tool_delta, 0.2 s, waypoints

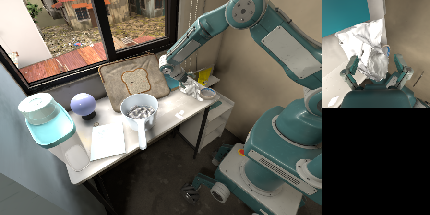R 149 492 715, 64 71 29, 65 -71 28, 68. Base. Camera 1311, -1 69 72, 100 2 0

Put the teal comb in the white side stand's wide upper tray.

R500500506500500500500 B500500500
